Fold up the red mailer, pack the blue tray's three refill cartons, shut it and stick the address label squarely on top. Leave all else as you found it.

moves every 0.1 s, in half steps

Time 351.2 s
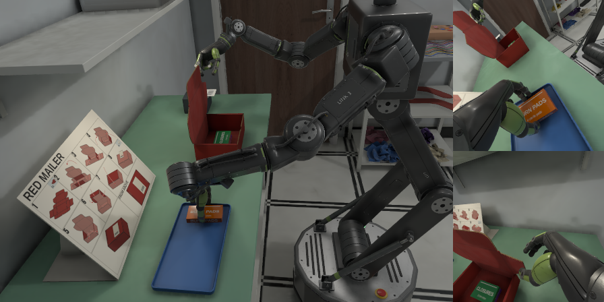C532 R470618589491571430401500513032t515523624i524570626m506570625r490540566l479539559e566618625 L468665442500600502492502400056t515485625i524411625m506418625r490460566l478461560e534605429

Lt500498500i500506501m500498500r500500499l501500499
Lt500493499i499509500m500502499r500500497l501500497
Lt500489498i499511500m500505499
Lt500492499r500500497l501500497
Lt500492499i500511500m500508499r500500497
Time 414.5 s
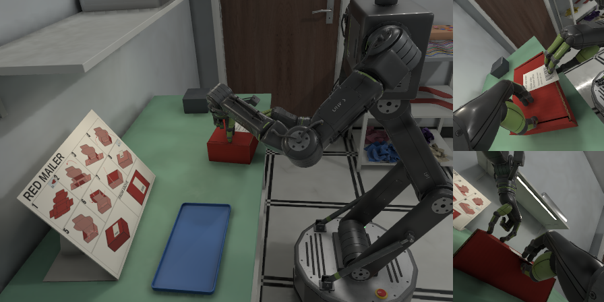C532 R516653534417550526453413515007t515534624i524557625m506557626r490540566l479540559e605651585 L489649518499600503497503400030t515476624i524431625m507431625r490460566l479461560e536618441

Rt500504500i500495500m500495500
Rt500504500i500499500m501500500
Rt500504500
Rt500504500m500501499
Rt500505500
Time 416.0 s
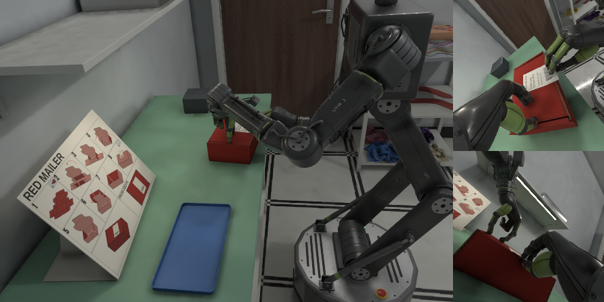C532 R516653534417549526453413515000t515542623i524555625m506555625r490540559l479540553e605651585 L489649518499600503497503400030t515476624i524431625m507431625r490460566l479461560e536618441

Rl500501498
hold
Rr499501499l500501499
hold
hold
Rr500502499
hold
hold
hold
hold
Lt498501501
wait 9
Lt499502500
hold
hold
hold
Lt498502501
R501498502t501512496i498491497m499492496
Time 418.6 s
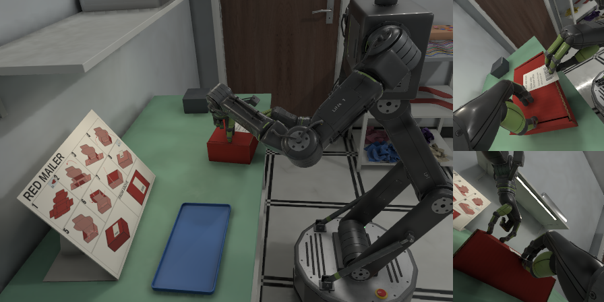C532 R516653534417550526453413515000t515542623i524555625m506555625r490543556l478542551e605651585 L489649518499600503497503400030t515476624i524431625m507431625r490460566l479461560e536618441

Rt501512495
R500496503i498491496
Rt501513495m500492496
R500496503
hold
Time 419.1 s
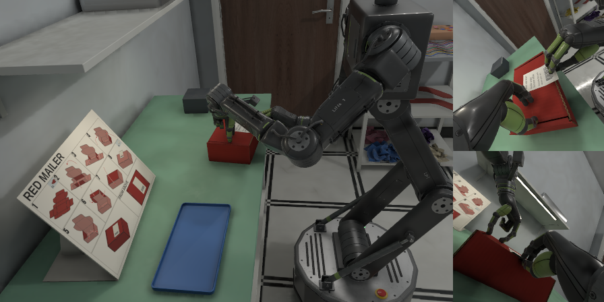C532 R516653534417550526453413515000t515542623i524554625m506554625r490543556l478542551e605651585 L489649518499600503497503400030t515476624i524431625m507431625r490460566l479461560e536618441

hold
hold
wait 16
R498494501500502497500
R497490503499500496500
R497488503498500494500
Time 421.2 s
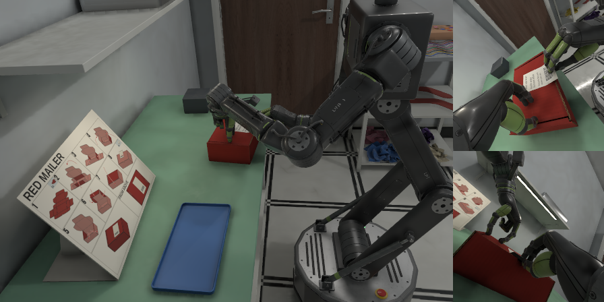C532 R516652534418551526451414515000t515542624i524553625m506553624r490543556l478542551e605651585 L489649518499600503497503400030t515476624i524431625m507431625r490460566l479461560e536618441

R495486504498500494500 Lt498502500
R494484502498500494500
R494486502
R494488502499500496500
R495488504499500496500
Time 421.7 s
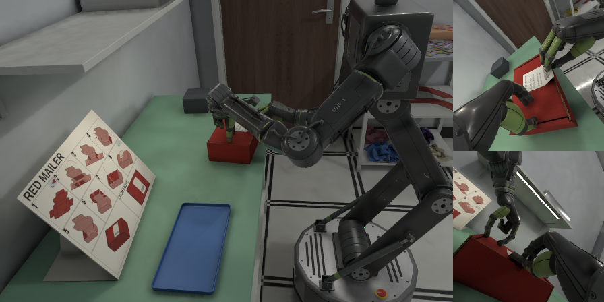C532 R515649534420555525448416516000t515542624i524553625m506553624r490543556l478542551e605651584 L489649518499600503497503400030t515476624i524431625m507431625r490460566l479461560e536618441

R495488504497500497500
R494490502499500496500
R494488502499500496500 Lt498502501
R494488502499500496500
R493488504497500497500
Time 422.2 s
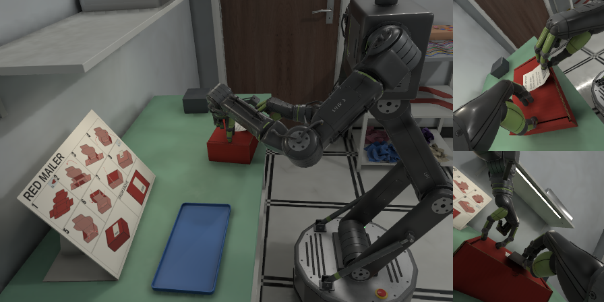C532 R513646535423559525444419517000t515542624i524553625m506553624r490543556l478542551e605651583 L489649518499600503497503400030t515476624i524431625m507431625r490460566l479461560e536618441

R493488504497500497500
R494488502
R494488502500500497500 Lt499502501
R494490502500500497500
R494490502499500496500
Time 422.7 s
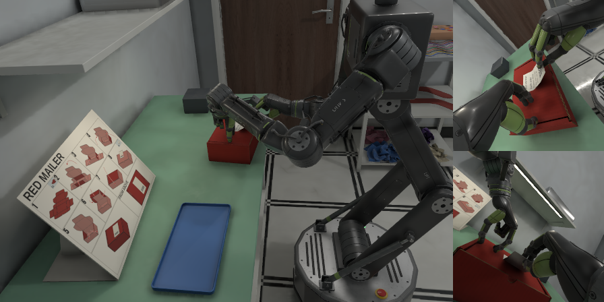C532 R512643535425561524442421518000t515542623i524553625m506553624r490543556l478542551e604651582 L489649518499600503497503400030t515476624i524431625m507431625r490460566l479461560e536618441

R495488504
R495488504499500498500
R497488503499500498500
R497486503
R497486503
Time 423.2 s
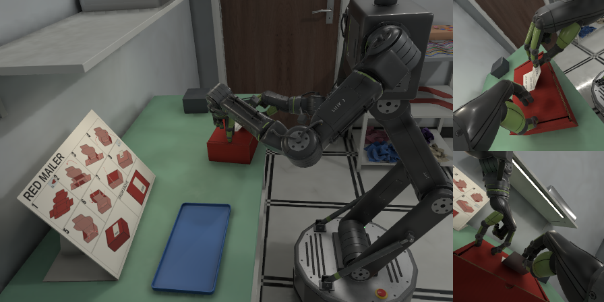C532 R510640536426563524440422519000t515542624i524553625m506553624r490543556l478542551e602651581 L489649518499600503497503400030t515476624i524431625m507431625r490460566l479461560e536618441

R498484501499500498500
R498484501
R498482501
R498482501500500500500t500514494i498493498
R498486501e490498501
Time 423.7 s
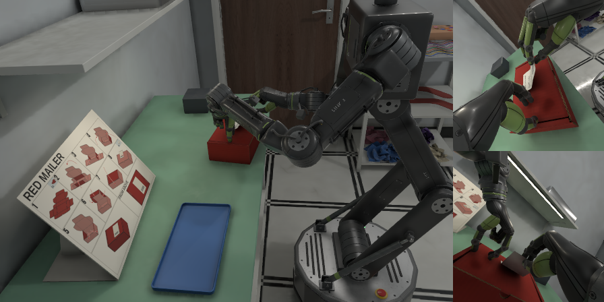C532 R509637536427564523439423519000t515542623i524553625m506553624r490543556l478542551e601651580 L489649518499600503497503400029t516475624i524431625m507431625r490460566l479461560e536618441

R497490503
R495490504 Lt498503500
R495490504
R494488502
R494488502 Lt498503501
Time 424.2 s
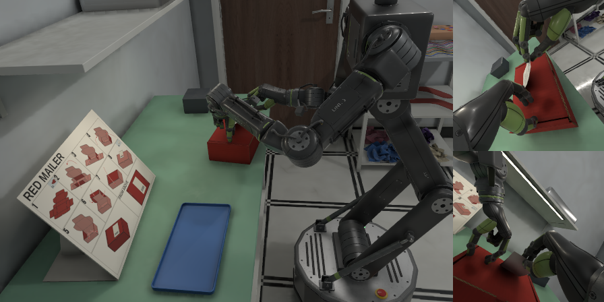C532 R508634536427564524439423519000t515542623i523553625m506553624r490543556l478542551e599651580 L489649518499600503497503400029t515475624i524431625m507431625r490460566l479461560e536618441

R494488502
R495490504
R497490503
hold
R498498501
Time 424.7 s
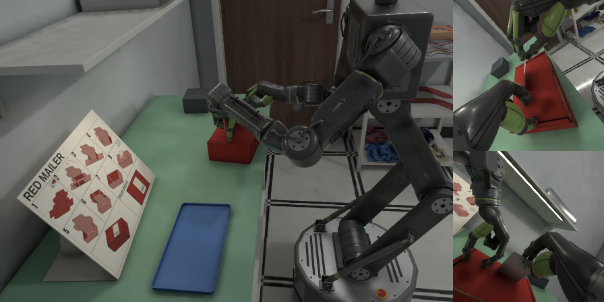C532 R508632537427564523439423519000t515542623i523553625m506553624r490543556l478542551e598650579 L489649518499600503497503400029t515475624i524431625m507431625r490460566l479461560e536618441

hold
Lt497504501
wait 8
Lt498504501
hold
hold
hold
hold
hold
hold
R493496504498500494500 L502506499
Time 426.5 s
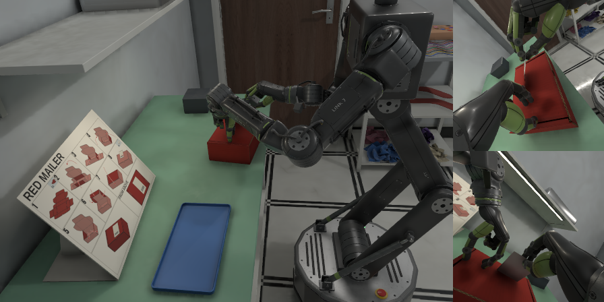C532 R507632537427564524439423519000t515542623i523553625m506553624r490543556l478542551e598650579 L489649518499600503497503400029t515475624i524431625m507431625r490460566l479461560e536618441

R487490506495500488500t501519492i498490496m500492496 L502496499498502501500
R481486508494500484500t501521491i498489495m499491495 L499490498493506501500
R481484508493500482500i498488495 L496486498487510500500t500501500
R481482508493500482500m499490495 L498494501490508501500t501499500
R481482511493500482500e455490491 L501504502
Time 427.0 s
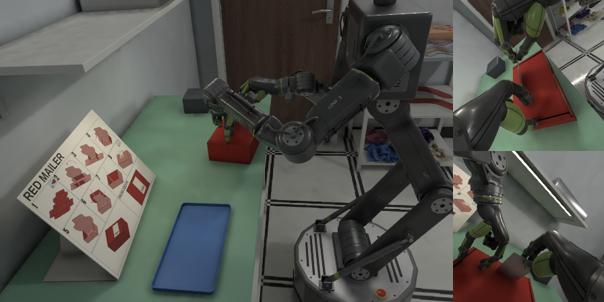C532 R502629539437575520429434523000t515542623i525551625m505553624r490543556l478542551e593650574 L488648518499600496492496400032t514478625i524431625m507431625r490460566l479461560e534615443

R479486510494500484500e449488501 L504512502t501498499
R481488508494500487500e454486502 L503514500
R487492506495500488500e466488503 L503516500
R491494505496500493500t502522490i496490496e473492505 L503520500t501495500i500505500m500504500
R495498504499500496500e485496504 L503520500499500498500t501496500
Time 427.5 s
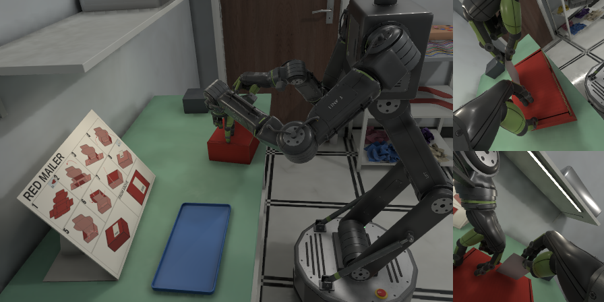C532 R498627540446583516422444526000t515542624i524551625m506553624r490543556l478542551e582646574 L488649518498600496492496400031t515477624i524432625m507432625r490460566l479461560e534616443

Lm500504500
Lt500494500
hold
Lt500493500
Lt501491498i499504499m500503499r500500499l500500499
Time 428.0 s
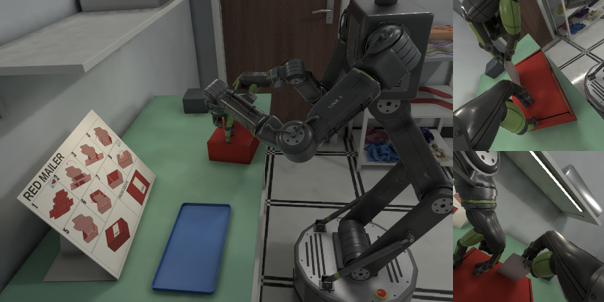C532 R498627540447583516421444526000t514542623i523551625m506553624r490543556l478542551e582646574 L488649518498600496492495400026t515477625i524435626m506436625r490460566l479461560e534615443

R504494502501500507500 L503514500m500502499
R508488501503500519500 L503498503503500500500t500496499i500499500m500499500
R513488500506498529500 L500482503t500499500i500495500m500494501r500500501
R518494500507498533500 L497466500t500504501i500493501m500494501l500500501
R521500498507498533500 L494460500
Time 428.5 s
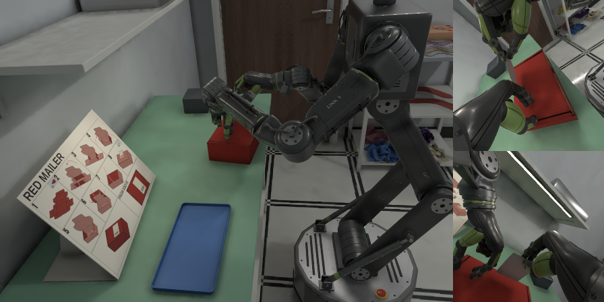C532 R499625540433571519432430523000t514542623i523551625m506553624r490543556l478542551e586648580 L487646517499600496492496400026t515474624i524433625m507432625r490460566l479461559e533614443

R520506496509498535500 L488462502m500498500
R519510497509498535500e521502543 L482468507503502500500
R517514499507498536500 L479474515504504499500
R514516498506496532500 L481478518504506499500
R513516497505496525500 L485484516504504499500
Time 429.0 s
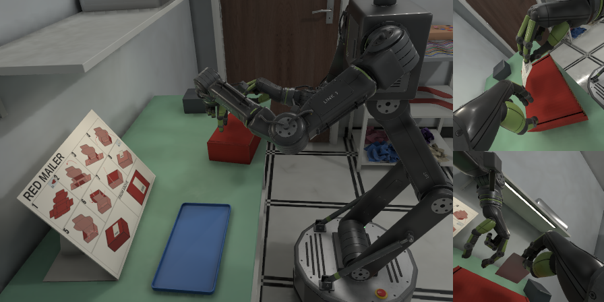C532 R503627539415548521455412517000t514542623i523551625m506553624r490543556l478542551e592649590 L483639519499600499490498401030t515476625i523431626m507431625r490460566l478461560e529610447

R510510499503498516500 L491490511502502499500
hold
hold
hold
hold
hold
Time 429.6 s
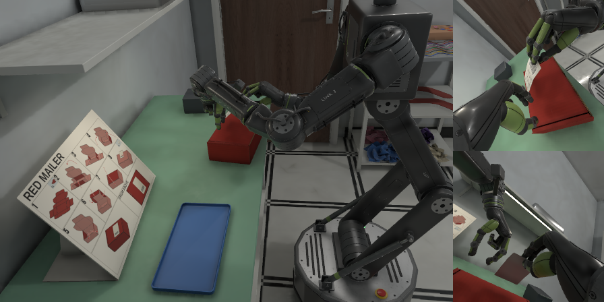C532 R504629539410539521463408514000t514542623i523551625m506553624r490543556l478542551e593648591 L481638521500600500488500401030t515476625i523431626m507431625r490460566l478461560e528609449

R503496500
hold
Rt503522490i497489494
R503498500
hold
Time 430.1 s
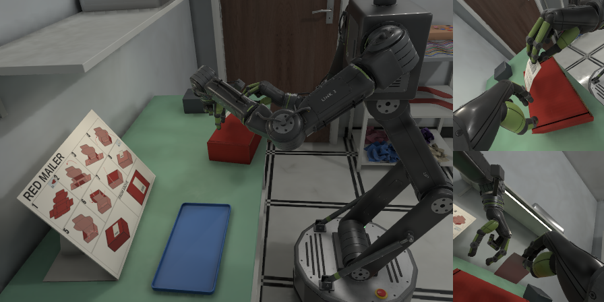C532 R504628539410539521463408514000t514542623i523552625m506553624r490543556l478542551e593648591 L481638521500600500488500401030t515476625i523431626m507431625r490460566l478461560e528609449

R501500502500502500500
R496512501498504501500
R493524501497506503500
R496530501
R501530502
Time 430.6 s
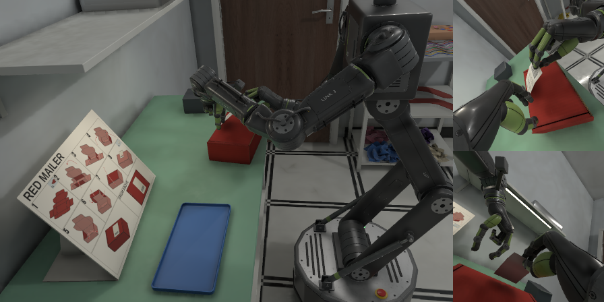C532 R503634539411538523465408517000t514542623i523552624m506553624r490543556l478542551e593649590 L481638521500600500488500401030t515476625i523431626m507431625r490460566l478461560e528609449

R507530499
R516528497 L504496505
R519528494500500503500 L508494525
R519528494501500504500 L513490546
R516530497501500504500 L517492557
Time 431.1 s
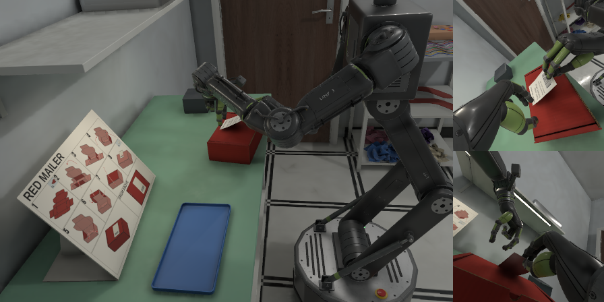C532 R506641537410537523466407516000t514542623i523552624m506553624r490543556l478542551e596649589 L482637526500600500488500401030t515476625i523431626m507431625r490460566l478461560e527609452

R513528500 L517496557
R510524499 L518502555
R507518499 L518508553
R504510499 L519520547
L517530538
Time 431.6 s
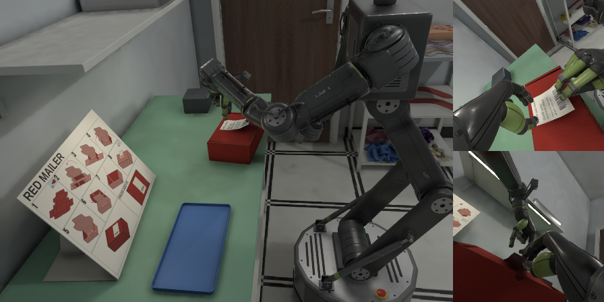C532 R508647537410536523467407516000t514542623i523552624m506553624r490543556l478542551e597650589 L487639540500600499488499401030t515476625i523431626m507431625r490460566l478461560e526610461

L512534524
L506530508
L504526502
L504526502
L504522502
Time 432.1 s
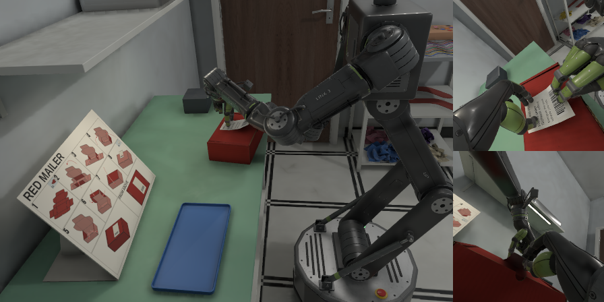C532 R508647537410536523467407516000t514542623i523552624m506553624r490543556l478542551e597650589 L488648543500600500488500401030t515476625i523431626m507431625r490460566l478461560e528614463

L504516502
hold
hold
Ri498490495 Lt500499500
hold
L502508499
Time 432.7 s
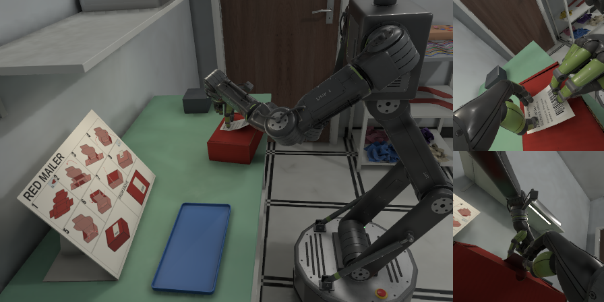C532 R508647537410536523467407516000t514542623i523552624m506553624r490543556l478542551e597650589 L488649544499600500488500401031t515477625i523431626m507431625r490460566l478461560e529615463

L502510499
L503514497t499498499
L503516497500500500500
L503518497i501500500
L503520497t499497500
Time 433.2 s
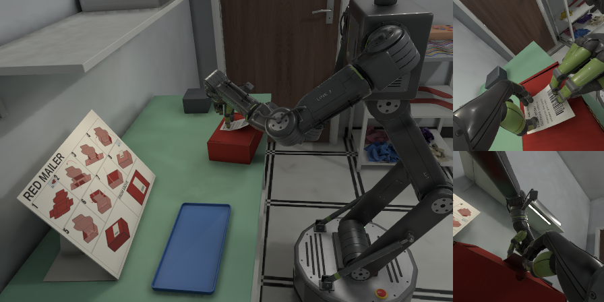C532 R508647537410536523467407516000t514542623i523552624m506553625r490543556l478542551e597650589 L488649544499600501488501401031t515477624i523431625m507431625r490460566l478461560e529615463

Lt500496500i500501500m500501500r500500499
Lt500492499i500504499m500503499r500500497l501500498
Lt501487498i499506499m500505499
Lr500500497l501500497
Lt500489498i499502499r500500497
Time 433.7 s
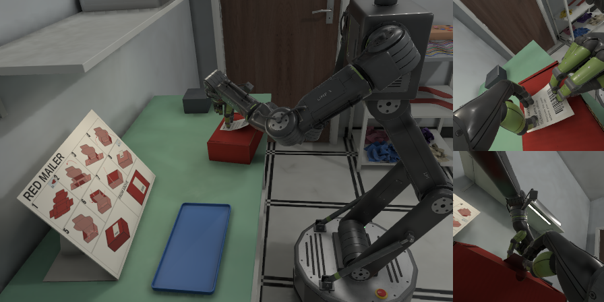C532 R508647537410536523467407516000t514542623i523552624m506553625r490543556l478542551e597650589 L488649543499600500488500401024t516475624i523436624m507435624r490460563l479461558e529615463

Rt502516493i499492497m500492495 Lt500494499i500498500m500499500r500500497l500500497
R501496502t501506498i500497499m500497499 Lt500497500m500497501r500500497
R501494502t500499500i500501500m500501500 Lt499500500i501496501r500499498l500499498
R500494503t500497500i499503500m500503500 Lt499502501m500497501
R498494501t500495500i500505500m500505500 L503520500m500497501r499499501l500500501
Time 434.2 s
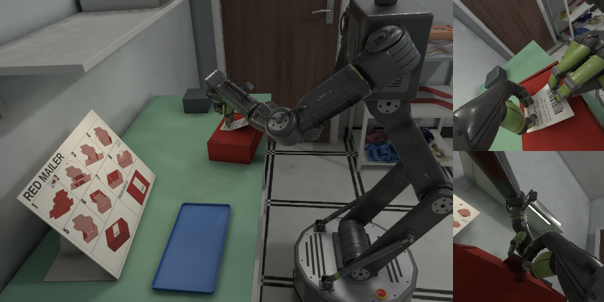C532 R508646537410536523467407516000t515540624i523554624m506555624r490543556l478542551e597650589 L488649544499600500488500401021t516471623i523435624m506435624r490459560l479460554e529615464

R498492501t500484500i500515500m500514500r500498504l501498503 Lt499503501r499500502
R498492504t500482500i500513501m500513501r500499503l500499503 Li500496501m500497501r500500503l500501502
R498492504t501484500i500509501r500498506l500498505 Ll500500502
R497494503t501489499i500504500r500500504l500499503 Lr500500502
R498494501t501494500i500502500r500500504l500500503e491498502 Ll501500502
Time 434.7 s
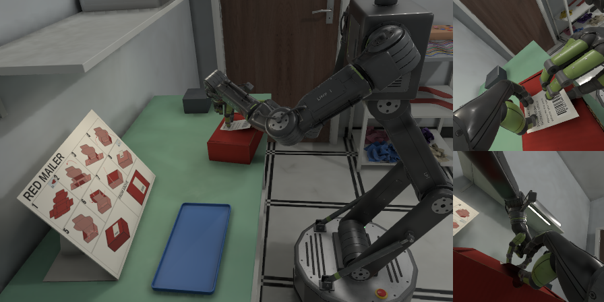C532 R507645538410536523467407516035t515519623i523569625m506569625r490541562l478540557e597649590 L488649544499600500488500401023t516472623i523434624m506434624r490459563l478460557e529615464

R498492501t501498500r500500502l501500502 Lt499503501r500501501
Rt501500501r500500502
Rt501502500r500500502l501500501 Lr500500501
Rt501504500l500500501
Rt501504500r500499501
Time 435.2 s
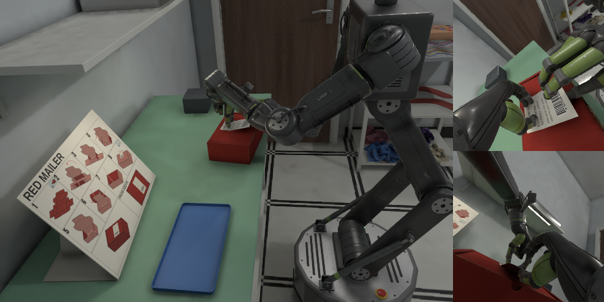C532 R507644538410536523467407516035t515519624i523569625m506569625r490541565l479540559e596649590 L488649544499600500488500401023t516472623i523434624m506434624r490460564l479461558e529615464

Rt501504501
Rt501504501
R498500501
R497502500t501502500
Rt500502500
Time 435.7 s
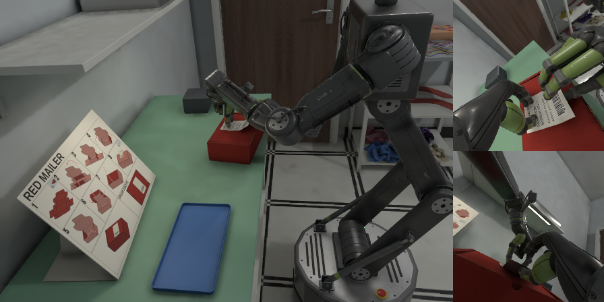C532 R507644538410536523467407516029t515524625i523569625m506569625r490540566l478540559e596649590 L488649544499600500488500401023t516472623i523434624m506434624r490459565l479461558e529615464

hold
hold
Rt501500500
R503498500 Lt499502501
R507498499t501499500
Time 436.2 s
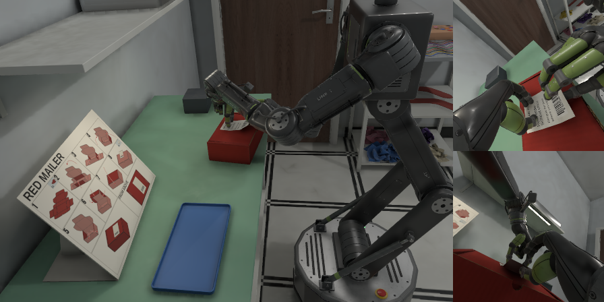C532 R507644538410536523467407516028t515525625i523569625m506569625r490540566l478540559e596649590 L488649544499600500488500401023t516472623i523434624m506433624r490459565l479461558e529615464

R512500498
R512500498t501499499
R500498500
hold
Rt500501500
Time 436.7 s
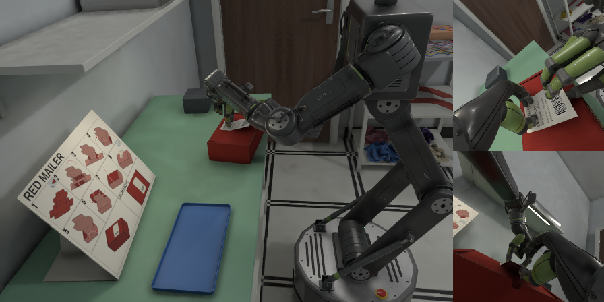C532 R508644537410536523467407516030t515524624i523569625m506569625r490540566l478540559e596649590 L488649544499600500488500401024t516472623i523434624m506433624r490459565l479461558e529615464

hold
hold
hold
hold
R498498501496500493500
R497498503494500481500
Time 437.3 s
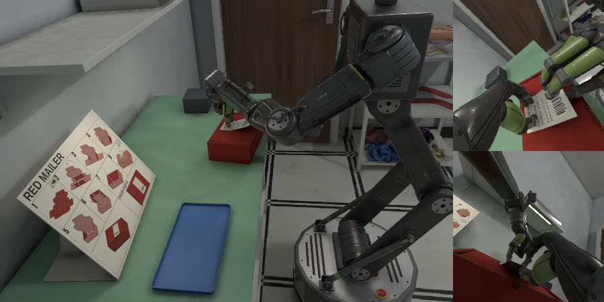C532 R508644537411540523464409518030t515524624i523569625m506569625r490540566l478540559e597649590 L488649544499600500488500401024t516472623i523434624m506433624r490459565l479461558e529615464

R496498501492500475500
R496498501492500472500
R496498501492500472500
R496496501492500475500
R497498503491500474500
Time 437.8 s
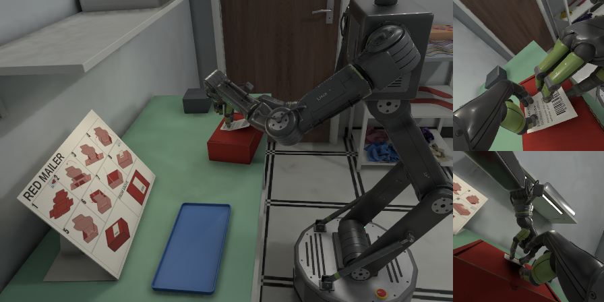C532 R507645538422560519445420523029t515525624i523569625m506569625r490540566l478540559e599650587 L488649544499600500488500401024t516472623i523434624m506433624r490459565l479461558e529615464

R495500504492500472500
R495500504492500472500
R494498502491500474500
R496498501491500474500e483498480
R494500502494500474500
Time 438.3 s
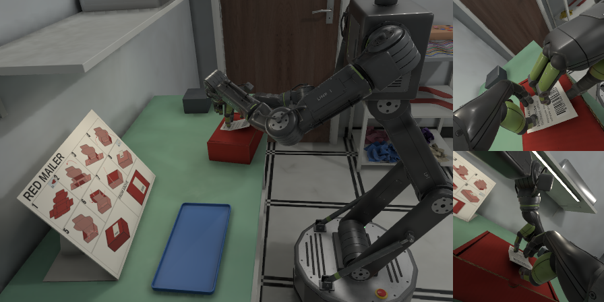C532 R506645538442580513425441529029t515525624i523569625m506569625r490540566l478540559e597650581 L488649544499600500488500401024t516472623i523434624m506433624r490459565l479461558e529615464

R495500504494500474500
R497502503491500474500
R498500501494500481500
R503500500498500491500
R507498499
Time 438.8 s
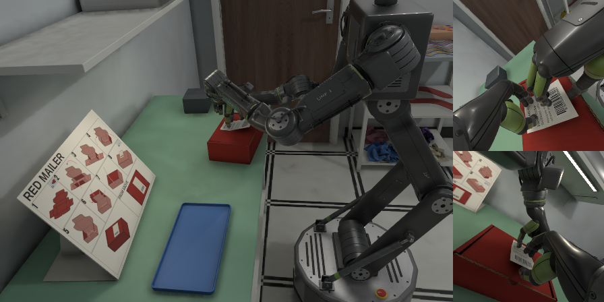C532 R507646538455589509416455531029t515525624i523569625m506569625r490540566l478540559e594650577 L488649544499600500488500401024t516472623i523434624m506433624r490459565l479461558e529615464

R508500501
R508500501
R509500498
R510498497
R510498497
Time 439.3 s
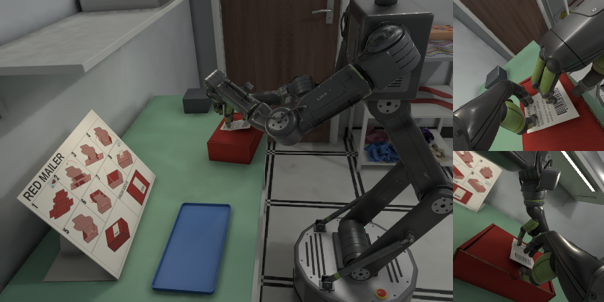C532 R509646537455589509416455531029t515525624i523569625m506569625r490540566l478540559e595650576 L488649544499600500488500401024t516472623i523434624m506433624r490459565l479461558e529615464

R507500499
hold
hold
R527478511500502500500t500497500i500502500m500503500 L503508500
R557460520501504502500t500490500i500510500m500510500 L503496500
